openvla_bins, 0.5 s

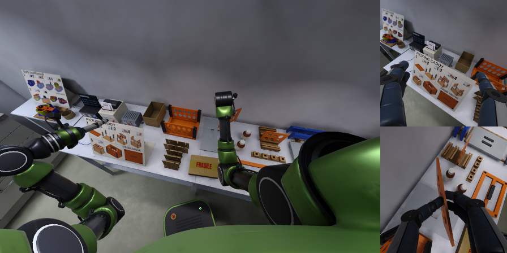R 252 -83 797, 55 40 73, 36 67 -64, 0, tips 0 -6 143, 12 8 146, -12 8 146. L -442 -8 539, -21 -35 91, 97 -19 14, 126, tips 0 75 145, 12 -74 147, -12 -74 147. Base. Camera 899, 0 -58 -81

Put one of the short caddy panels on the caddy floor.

35 107 143 127 100 90 0 128 128 128 128 128 128 128 128 128 128 128 128 128 128 128 255 128 128 128 128 128 128 128 128 128 128 128 128
